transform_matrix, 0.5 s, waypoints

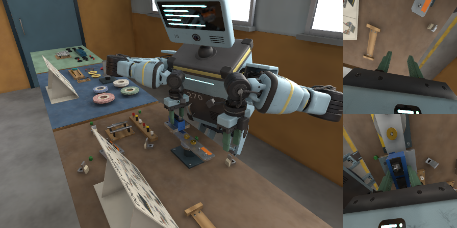R 287 -36 139, 0 -1 -100, 94 -34 1, 40. L 434 318 228, 1 1 -100, -98 18 -1, 44. Base. Camera 1065 596 701, -67 -57 -47, -64 77 -3
right matrix: 0.335 0.942 0.005 0.287 0.942 -0.335 -0.008 -0.036 -0.006 0.007 -1.000 0.139; gripper: 0.040
left matrix: -0.178 -0.984 0.007 0.434 -0.984 0.178 0.005 0.318 -0.006 -0.006 -1.000 0.228; gripper: 0.044
base: 0.000 0.000 0.000

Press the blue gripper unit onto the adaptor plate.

right matrix: 0.343 0.939 0.005 0.292 0.939 -0.343 -0.008 -0.023 -0.006 0.007 -1.000 0.122; gripper: 0.000
